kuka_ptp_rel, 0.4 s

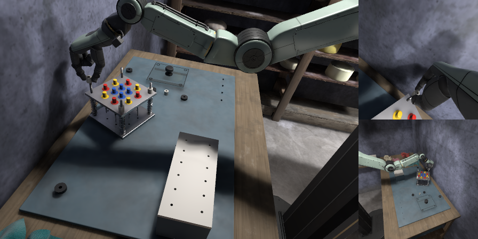R joints -2 52 55 2 -66 -3, 895 55 1064, 6 1 -100, 99 8 6, 3, tips 20 40 149, 21 72 150, 8 53 78, -14 51 69. Torso joints 732. Base. Camera 547 664 1493, 5 -75 -66, -98 -17 12

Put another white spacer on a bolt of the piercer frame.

PTP_REL {A1 -0.02, A2 -0.05, A3 -0.75, A4 0.00, A5 0.76, A6 -0.02}
GRIP(0.0)
